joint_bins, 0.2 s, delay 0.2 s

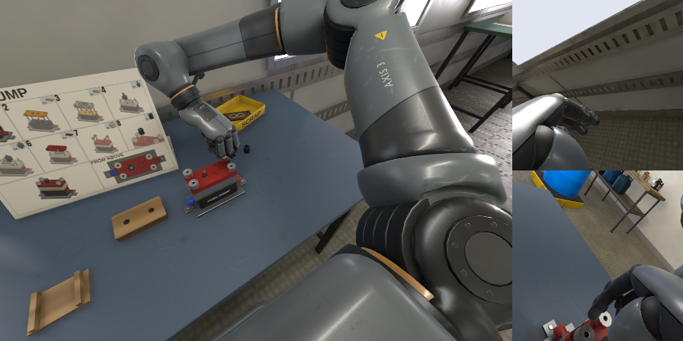R joints 111 55 -111 84 -51 109 12, 470 -156 952, 0 1 -100, -88 -48 -1, 16, tips 17 24 123, 25 69 125, 6 44 75, -13 40 67. L joints -35 59 64 135 60 -101 45, 313 566 1011, 0 1 -100, -70 -71 -1, 96, tips 17 13 122, 29 -106 123, 6 -107 125, -18 -107 121. Torso joints 532. Base. Camera 118 -41 1285, 57 -35 -74, -52 -85 0

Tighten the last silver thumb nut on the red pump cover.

140 138 131 159 89 113 66 42 128 128 128 128 128 128 128 128 128 128 128 128 128 129 128 128 128 128 128 255 128 128 128 128 128 128 128 128 128 128 128 128 128 128 128 128
